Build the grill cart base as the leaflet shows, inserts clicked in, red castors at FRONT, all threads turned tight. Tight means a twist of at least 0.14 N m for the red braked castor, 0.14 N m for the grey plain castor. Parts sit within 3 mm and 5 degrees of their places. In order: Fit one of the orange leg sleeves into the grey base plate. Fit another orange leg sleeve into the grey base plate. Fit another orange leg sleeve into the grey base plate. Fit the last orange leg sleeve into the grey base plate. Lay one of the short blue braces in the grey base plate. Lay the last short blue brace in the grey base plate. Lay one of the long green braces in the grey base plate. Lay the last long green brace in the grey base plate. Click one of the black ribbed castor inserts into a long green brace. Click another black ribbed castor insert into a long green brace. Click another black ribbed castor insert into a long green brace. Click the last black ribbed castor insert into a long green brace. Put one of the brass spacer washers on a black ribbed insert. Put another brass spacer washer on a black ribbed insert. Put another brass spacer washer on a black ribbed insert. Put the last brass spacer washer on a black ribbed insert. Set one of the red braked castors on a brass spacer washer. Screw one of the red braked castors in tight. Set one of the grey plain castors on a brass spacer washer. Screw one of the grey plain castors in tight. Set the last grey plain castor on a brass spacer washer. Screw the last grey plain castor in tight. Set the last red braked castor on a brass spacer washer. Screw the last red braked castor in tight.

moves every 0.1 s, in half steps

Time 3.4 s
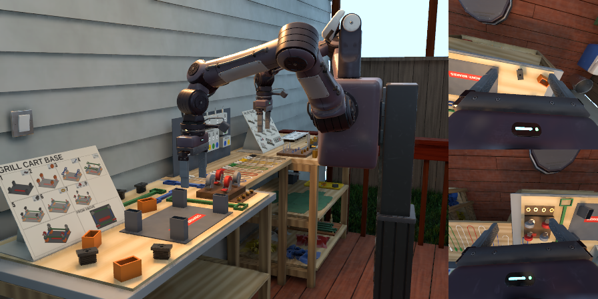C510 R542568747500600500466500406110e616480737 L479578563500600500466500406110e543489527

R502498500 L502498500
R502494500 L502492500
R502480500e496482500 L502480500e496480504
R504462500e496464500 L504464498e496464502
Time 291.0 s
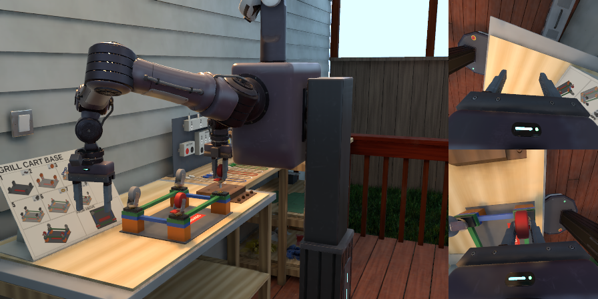C510 R495604679500600501590500456029e561516703 L413594550500600500402500522070e444501487

R503502490
R502500494
hold
hold
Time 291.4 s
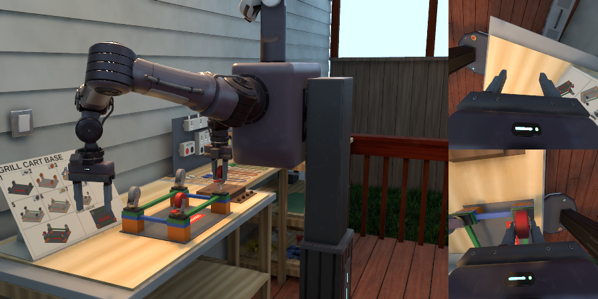C510 R495605677500600500590500456029e561516703 L413594550500600500403500522070e444501487

hold
hold
R502498500
R502500502
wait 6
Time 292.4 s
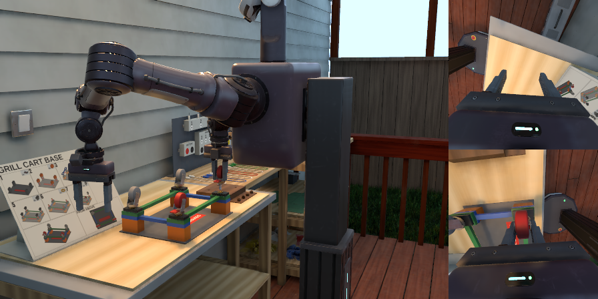C510 R495605678500600500590500456029e561516703 L413594550500600500402500522070e444501487

R502500498500496500500
R502504498500494500500
R502506498
R502508500
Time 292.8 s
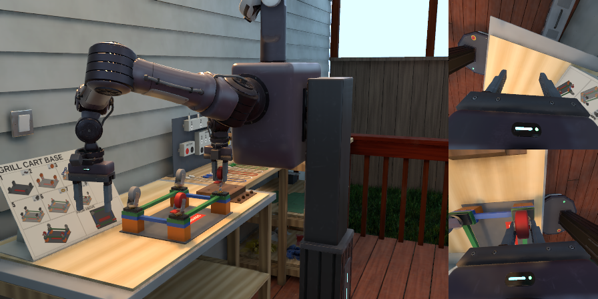C510 R495606678500600500591500458029e561516703 L413594550500600500403500522070e444501487

R502510500
R502514498
R502516498
R502518498
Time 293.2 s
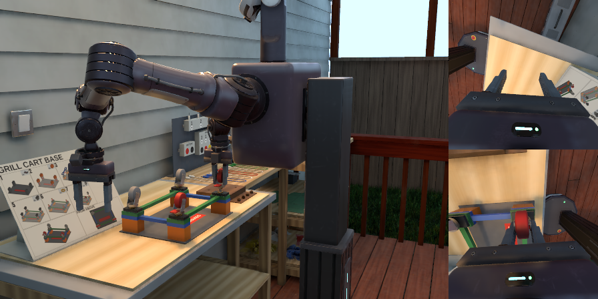C510 R495609678500600500591500458029e560517703 L413594550500600500403500522070e444501487

R500512498
R500506500
hold
hold
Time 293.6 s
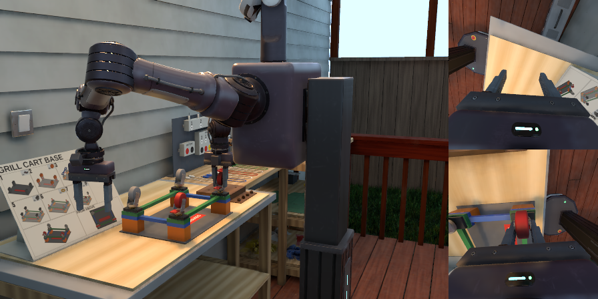C510 R495611678500600500591500458029e560518703 L413594550500600500403500522070e444501487

hold
R502500500500538500500e494496500
R502500500500578500500
R502500500500590500500
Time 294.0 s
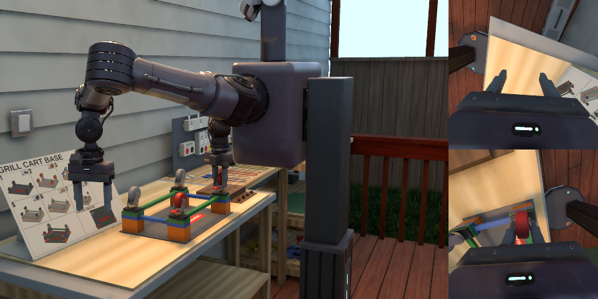C510 R495611678500600500575500434029e560517703 L413594550500600500403500522070e444500488

R502502498500584500513
R502502498500552500500
R502502498500518500500
hold
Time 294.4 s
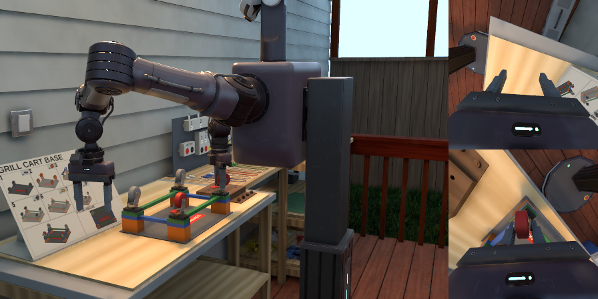C510 R495611678500600500542500409031e560518703 L413594550500600500403500522070e444500488

hold
hold
R506494500500500500516
R516478501
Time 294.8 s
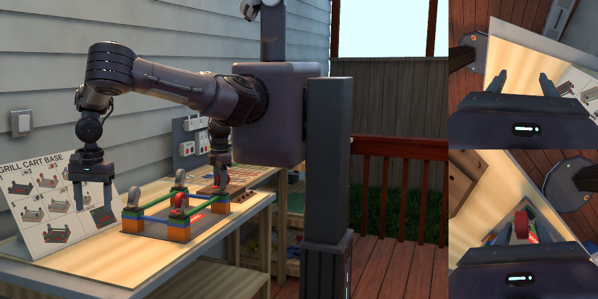C510 R495611678500600500542500409056e560518703 L413594550500600500402500522070e444500488

R528462504500496500500
R536460506500484500500
R538470503500472500500
R549484487500466500500
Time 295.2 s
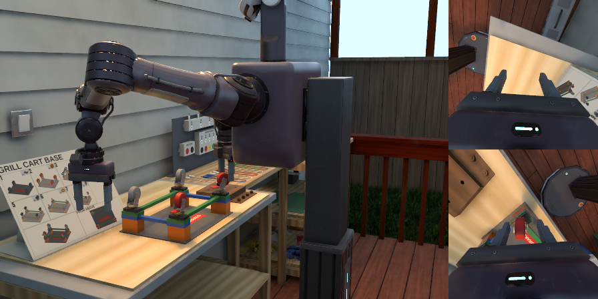C510 R502604679500600500552500415058e570518702 L413594550500600500403500522070e444500487

R556494468500464500500
R542498447500464498500
R514498437500466500500
R480500443500466500500e437484514
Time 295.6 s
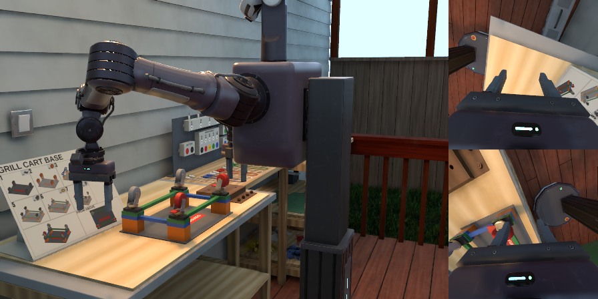C510 R511603671500600500571500430058e574519701 L413594550500600500403500522070e444500488

R453500459500466500500e415478516
R439498490500466500500
R437498518498468500500
R449498545498478500500
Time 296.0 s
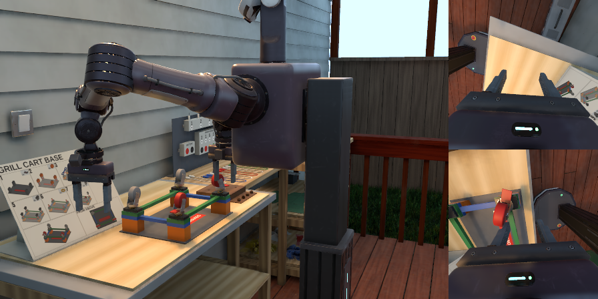C510 R500603665501600500587500451057e558515703 L412594550500600500402500522070e444501488

R468500562500488500500
R497500570
R526498566
R553498548
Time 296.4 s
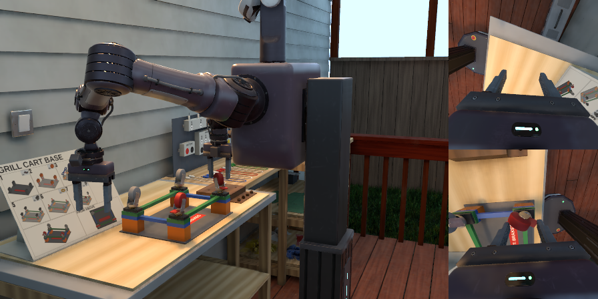C510 R495603678501600500591499458058e563516703 L413594550500600500403500522070e444501487

R570498525
R571498493
R563500464
R540500441
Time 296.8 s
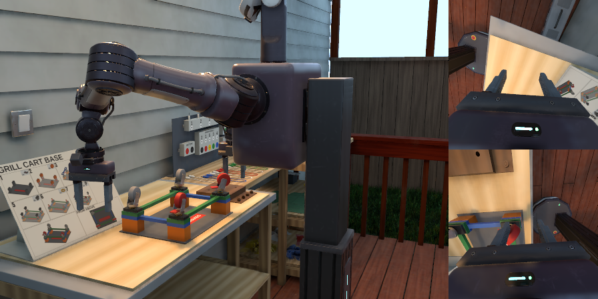C510 R510603680500600500591500458058e579520699 L413594550500600500402500522070e444501487

R513498429
R480498433e437480518
R456500445e408474522
R436500472e407476518
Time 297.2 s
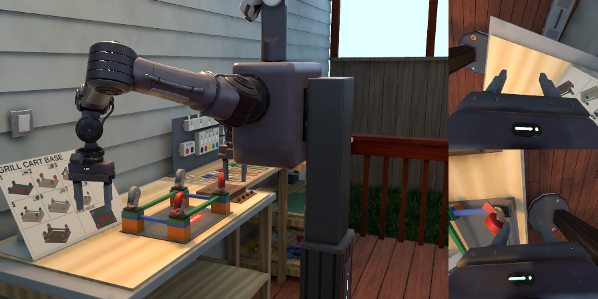C510 R509603667500600500591500458057e567517702 L413594550500600500402500522070e444500488

R430500499e419480509
R440498530
R458498553
R489498567
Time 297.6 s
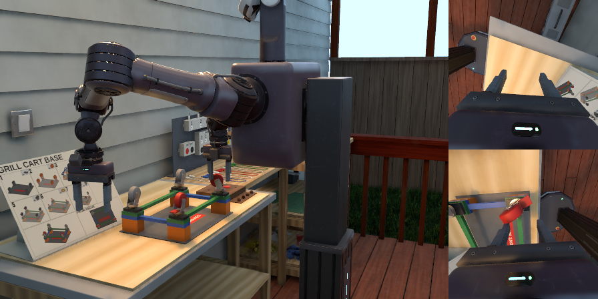C510 R494603671501600500591499458057e556514703 L412594550500600500403500522070e444500488

R517498569
R545498553
R564500532
R572500503
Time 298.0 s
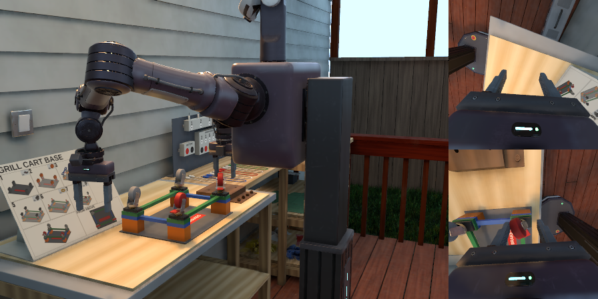C510 R502603683500600500591499458058e570517702 L413594550500600500403500522070e444500487

R568498472
R550498445
R523500431
R489500431500498500500
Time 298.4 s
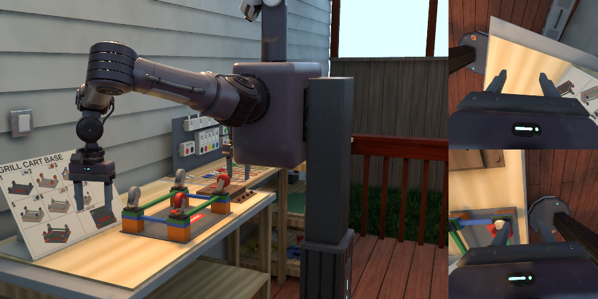C510 R512603674500600500591500458058e578520699 L413594550500600500402500522070e444500488

R462498439500494500500
R442498466500484500500e407474518
R434500498498472500500
R440498534498466500500
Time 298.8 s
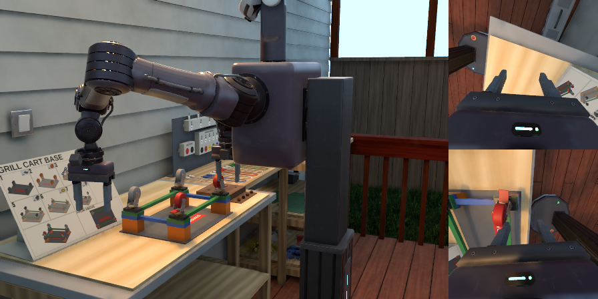C510 R501603666501600500595499469057e561515703 L412594550500600500403500522070e444500488

R454498557500464500500
R483498573500466502500
R511498577500466502500
R526498562500466502500
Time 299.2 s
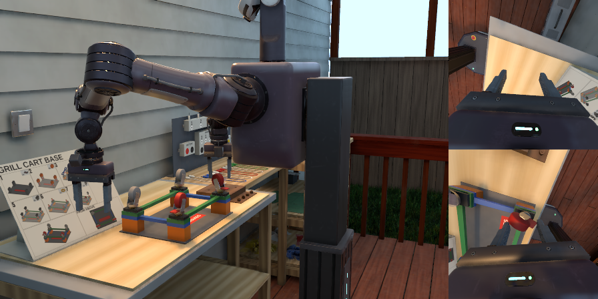C510 R496603681501600500600499496058e563516703 L413594550500600500403500522070e444500487

R527500540500468500500
R517500519502480500500
hold
hold
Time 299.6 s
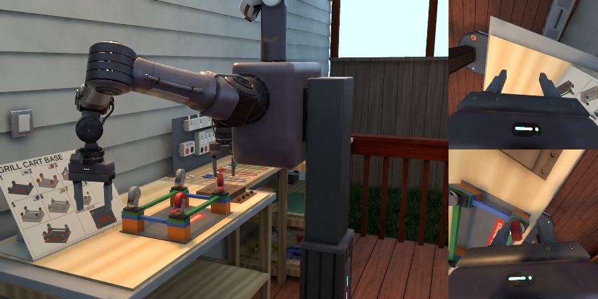C510 R499603687500600500599500512058e568517702 L413594550500600500402500522070e444500488

hold
R494512476
R485526457
R487538455e450494505
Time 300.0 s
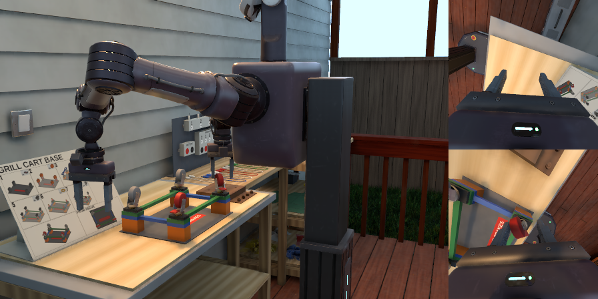C510 R497604684499600501599501512058e565517703 L413594550500600500403500522070e444500488

R492550465500500498465
R493526483500502500500
R500506494498504500500
R502498500500504500500
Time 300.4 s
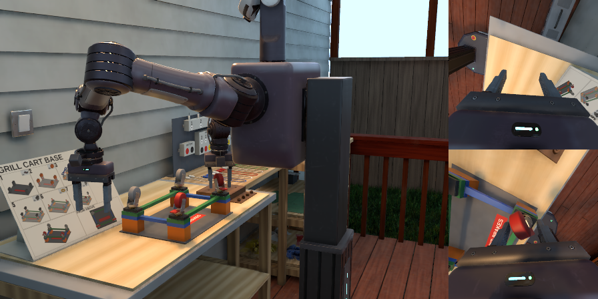C510 R495612678500600500599500510058e559517703 L412594550500600500403500522070e444500488

R504498500500508500500
R502498498500522500500
R500498498500534500500
R500498496500538500500
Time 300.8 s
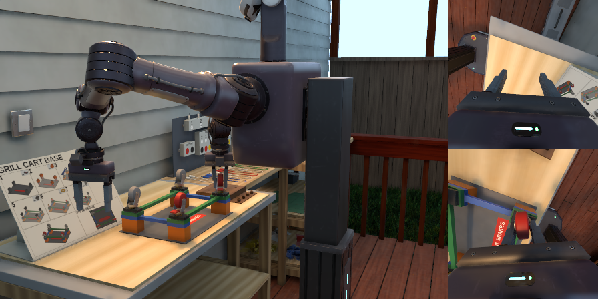C510 R495612678500600500600500495029e559517703 L413594550500600500403500522070e444500488

R500498496500538500500
R500498496500534500494
R500498496500530500500
R500498496500528500500
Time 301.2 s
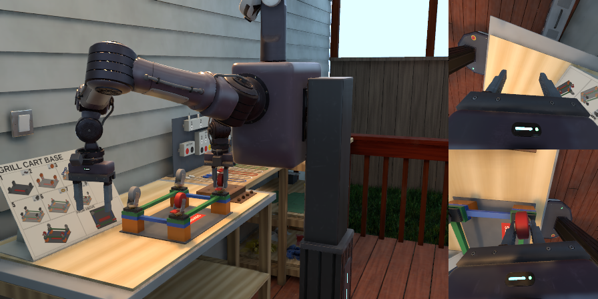C510 R495612678500600500595500470028e560517703 L413594550500600500403500522070e444500488

R500498496500528500500
R500498496500528500500
R500498498500528500500
R500498498500530500500
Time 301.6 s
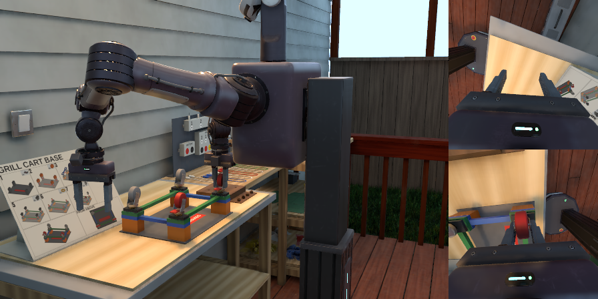C510 R495612678501600500588499453029e559518703 L413594550500600500402500522070e444500487

R502498498500496500500
hold
hold
hold
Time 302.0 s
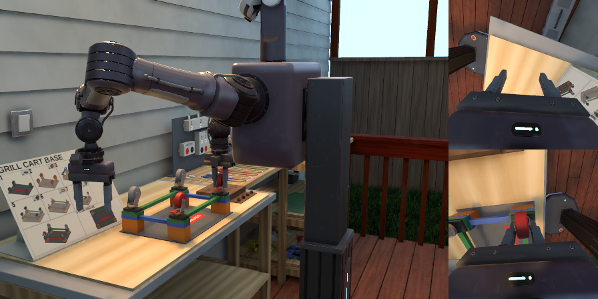C510 R495612678501600500589499454029e559518703 L413594550500600500402500522070e444500487

hold
R502498498500500502523
hold
R502498498500500500500
hold
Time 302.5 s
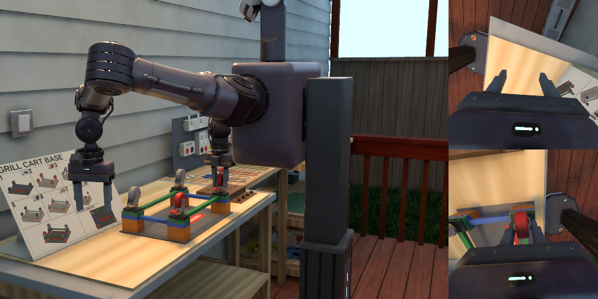C510 R496612678501600499589499455040e560518703 L413594550500600500403500522070e444500487

hold
hold
R500494500
R502478500
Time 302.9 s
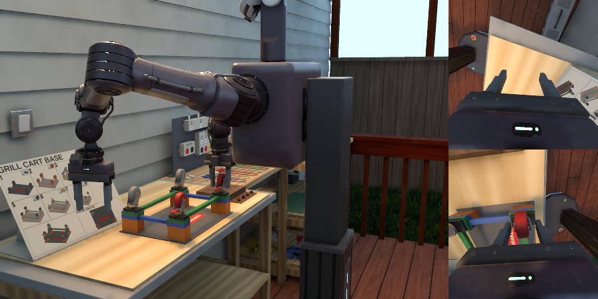C510 R495611678501600500589499455052e560518703 L413594550500600500402500522070e444500488

R502456498
R502438498
R502428498500500500538e506476498
R502426498e500460496
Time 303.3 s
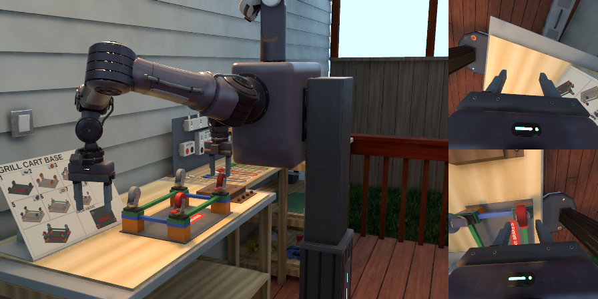C510 R496601678500600500589499455052e562515703 L413594550500600500403500522070e444500488

R500428498e496448494
R500450498e498462496
R502476500e498480498
R504492500
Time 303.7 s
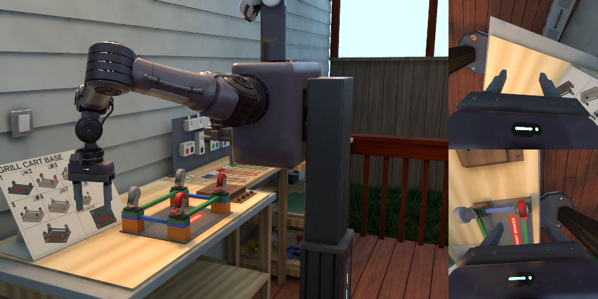C510 R495588678501600500589499455090e563507702 L413594550500600500402500522070e444500488

hold
hold
hold
hold
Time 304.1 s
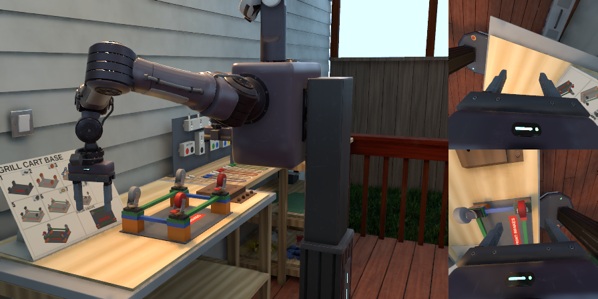C510 R496588678501600499589499455090e563507702 L413594550500600500403500522070e444500488

hold
hold
hold
hold
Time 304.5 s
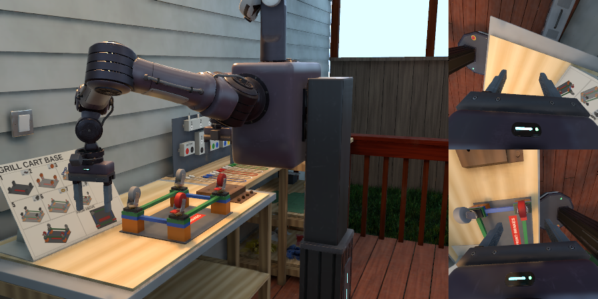C510 R496588678501600499589499455090e563507702 L413594550500600500403500522070e444500488

done
